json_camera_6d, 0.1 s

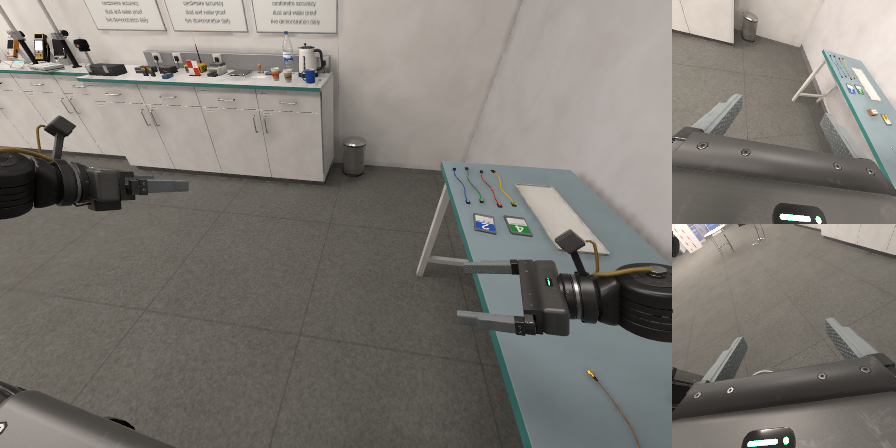R 227 113 440, -82 8 56, 45 -51 73, 110. L -344 -82 512, 48 -14 87, 88 16 -46, 110. Base. Head 15 41. Camera 620, 0 -75 -66
{"right": {"position": [0.227, 0.113, 0.440], "rotation": [-0.347, -0.855, -0.385, 0.448, -0.512, 0.733], "gripper": 0.110}, "left": {"position": [-0.344, -0.082, 0.512], "rotation": [0.079, -0.977, -0.199, 0.875, 0.163, -0.456], "gripper": 0.110}, "base": [0.000, 0.000, 0.000], "head": [0.267, 0.717]}

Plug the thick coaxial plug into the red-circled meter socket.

{"right": {"position": [0.227, 0.113, 0.439], "rotation": [-0.347, -0.855, -0.386, 0.448, -0.513, 0.732], "gripper": 0.110}, "left": {"position": [-0.344, -0.081, 0.510], "rotation": [0.078, -0.977, -0.200, 0.875, 0.163, -0.456], "gripper": 0.110}, "base": [0.040, 0.000, 0.000], "head": [0.267, 0.717]}
